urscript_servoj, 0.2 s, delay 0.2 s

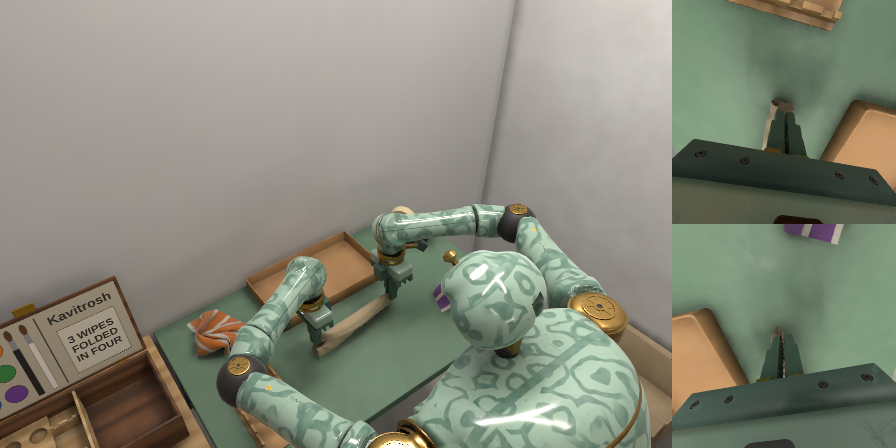R joints 105 29 -93 88 127 -107 3, 561 -133 55, -5 1 -100, -100 0 5, 4. L joints 103 25 -90 86 126 -109 7, 560 104 54, -5 -1 -100, 100 0 -5, 2. Torso joints 201. Base. Camera -163 510 1087, 64 -43 -64, -58 -81 -4
servoj([1.8313, 0.5074, -1.6194, 1.5399, 2.2179, -1.8672, 0.0562]) # right
rq_move(245) # right
servoj([1.7982, 0.4327, -1.5766, 1.5053, 2.2061, -1.8997, 0.1159]) # left
rq_move(250) # left
set_torso([0.201])
set_base([0.000, 0.000, 0.0000])

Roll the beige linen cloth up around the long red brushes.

servoj([1.8436, 0.4317, -1.6227, 1.3468, 2.3376, -1.9544, -0.0169]) # right
rq_move(242) # right
servoj([1.8107, 0.3553, -1.5773, 1.3035, 2.3300, -1.9856, 0.0380]) # left
rq_move(255) # left
set_base([0.000, 0.000, -0.0003])
